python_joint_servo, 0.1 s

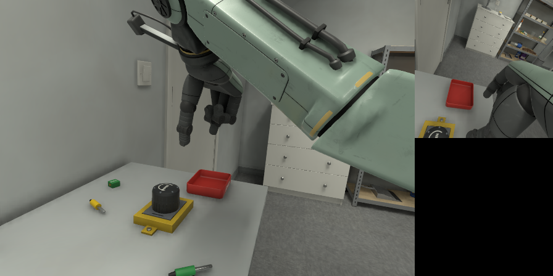R joints 35 -7 130 -43 -105 77, 297 -323 194, 14 -19 -97, -59 -80 8, 47, tips 20 10 149, 20 101 150, 8 52 90, -14 49 80. Torso joints 784. Camera 288 161 296, -1 -97 -23, -100 -1 6
arm.servo_j([0.608, -0.120, 2.267, -0.758, -1.836, 1.344])
arm.gripper.move(0.047)
arm.move_thumb(0.020, 0.010, 0.149)
arm.move_index(0.020, 0.101, 0.150)
arm.move_middle(0.008, 0.052, 0.090)
arm.move_ring(-0.014, 0.049, 0.080)
torso.move(0.784)

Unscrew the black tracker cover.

arm.servo_j([0.595, -0.126, 2.274, -0.742, -1.844, 1.344])
arm.gripper.move(0.048)
arm.move_index(0.020, 0.100, 0.150)
arm.move_middle(0.007, 0.052, 0.090)
arm.move_ring(-0.014, 0.048, 0.080)
